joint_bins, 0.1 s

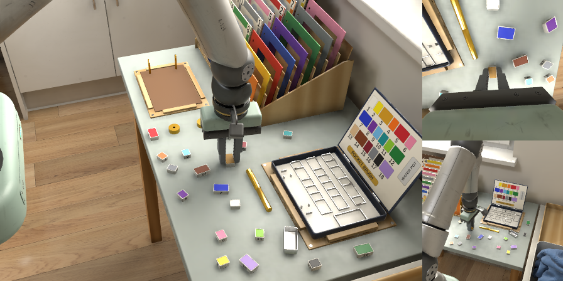R joints 7 50 15 108 -28 26 -53, 524 44 17, 0 0 -100, -99 15 0, 18. Torso joints 541. Base. Camera 265 -644 726, 23 71 -67, 95 -30 0

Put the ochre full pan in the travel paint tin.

130 125 130 129 129 131 126 37 128 128 128 128
